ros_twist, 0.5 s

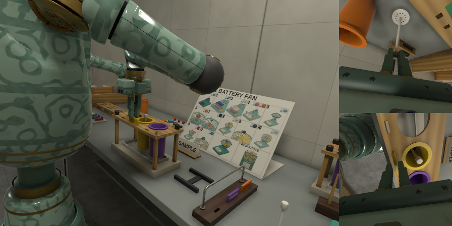R 299 -58 188, -1 0 -100, 100 1 -1, 14. L 637 506 125, 51 27 -82, -47 88 0, 12. Base. Camera -97 -669 395, 66 71 -26, 74 -66 7

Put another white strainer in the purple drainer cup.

right_twist: {linear: {x: 0.014, y: -0.046, z: 0.083}, angular: {x: 0.00, y: -0.01, z: -0.49}}
right_gripper: {position: 0.014}
left_twist: {linear: {x: -0.008, y: -0.030, z: 0.150}, angular: {x: 0.01, y: 0.00, z: -0.37}}
left_gripper: {position: 0.008}
cmd_vel: {linear: {x: 0.000, y: 0.000}, angular: {z: 0.000}}
